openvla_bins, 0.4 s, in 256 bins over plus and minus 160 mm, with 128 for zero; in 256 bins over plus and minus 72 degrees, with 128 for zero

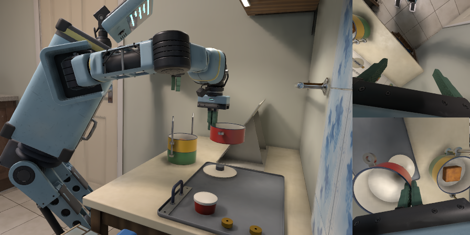R 136 36 909, -4 99 15, -88 -11 47, 4. L -5 -157 1296, -4 99 16, -22 -16 96, 110. Base. Camera 346, 4 -99 -16

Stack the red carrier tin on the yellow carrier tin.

78 93 166 128 132 129 0 128 128 128 128 128 128 255 128 128 128
